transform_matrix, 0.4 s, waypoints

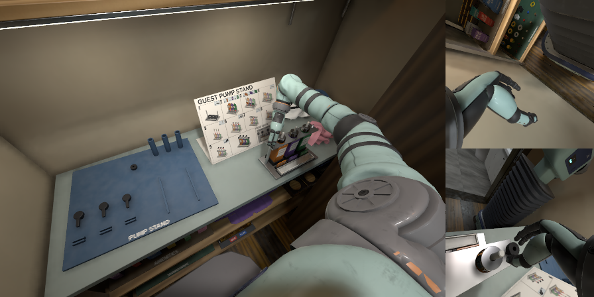R 397 -483 985, 1 1 -100, -53 85 0, 31, tips 13 18 105, 20 61 106, 6 61 106. L 25 326 612, -48 23 -85, -86 5 50, 39, tips 13 -4 104, 12 -75 105, 6 -36 62. Base. Head -31 46. Camera 76 -43 1483, 57 -36 -74, -52 -85 2
right matrix: -0.849 -0.529 0.010 0.397 -0.529 0.849 0.010 -0.483 -0.014 0.003 -1.000 0.985; gripper: 0.031; thumb: 0.013 0.018 0.105; index: 0.020 0.061 0.106; middle: 0.006 0.061 0.106
left matrix: -0.156 -0.864 -0.480 0.025 -0.971 0.047 0.233 0.326 -0.178 0.502 -0.846 0.612; gripper: 0.039; thumb: 0.013 -0.004 0.104; index: 0.012 -0.075 0.105; middle: 0.006 -0.036 0.062
base: 0.000 0.000 0.000
head: -0.548 0.803

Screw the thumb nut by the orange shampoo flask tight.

right matrix: -0.731 -0.682 0.003 0.397 -0.682 0.731 0.003 -0.484 -0.004 0.000 -1.000 0.980; gripper: 0.032; index: 0.020 0.060 0.106
left matrix: -0.156 -0.864 -0.479 0.024 -0.972 0.047 0.232 0.326 -0.178 0.502 -0.846 0.612
